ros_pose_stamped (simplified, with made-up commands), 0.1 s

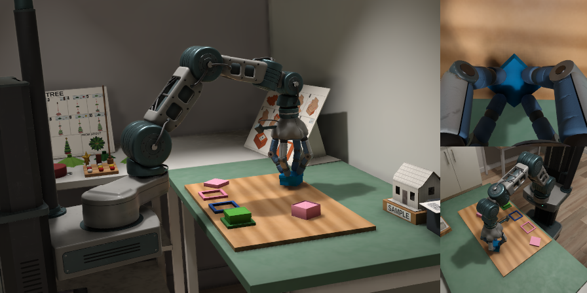R 655 85 68, 0 0 -100, 84 55 0, 37, tips 0 -27 158, 28 0 158, 0 29 158, -28 0 158. Base. Camera -341 -1416 535, 44 87 -21, 89 -46 -6
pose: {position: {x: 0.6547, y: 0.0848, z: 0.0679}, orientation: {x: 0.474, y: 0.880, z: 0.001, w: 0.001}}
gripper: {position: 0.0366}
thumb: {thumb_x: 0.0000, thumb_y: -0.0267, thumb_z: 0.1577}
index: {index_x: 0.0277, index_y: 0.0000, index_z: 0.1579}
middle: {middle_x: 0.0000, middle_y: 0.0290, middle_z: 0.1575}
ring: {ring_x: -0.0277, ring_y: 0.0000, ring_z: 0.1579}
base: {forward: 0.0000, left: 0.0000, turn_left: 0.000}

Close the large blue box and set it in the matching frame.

pose: {position: {x: 0.6543, y: 0.0846, z: 0.0827}, orientation: {x: 0.474, y: 0.880, z: 0.001, w: 0.001}}
gripper: {position: 0.0217}
thumb: {thumb_x: 0.0000, thumb_y: -0.0234, thumb_z: 0.1573}
index: {index_x: 0.0229, index_y: 0.0000, index_z: 0.1559}
middle: {middle_x: 0.0000, middle_y: 0.0242, middle_z: 0.1559}
ring: {ring_x: -0.0219, ring_y: 0.0000, ring_z: 0.1559}
base: {forward: 0.0001, left: 0.0000, turn_left: 0.000}
